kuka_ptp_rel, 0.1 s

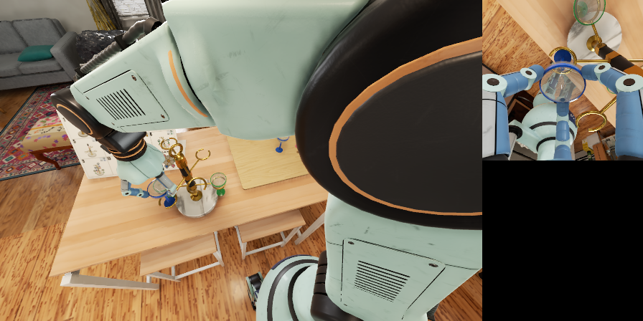R joints -48 11 98 -4 64 120, 319 339 1148, 2 3 -100, 34 -94 -2, 52, tips 0 -34 146, 30 17 146, -30 17 146. Torso joints 304. Base. Head -16 52. Camera 42 189 1550, 59 -17 -79, -27 -96 0

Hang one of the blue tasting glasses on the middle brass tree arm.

PTP_REL {A1 0.17, A2 0.61, A3 1.48, A4 -0.08, A5 -2.11, A6 0.02}
GRIP(37.8)
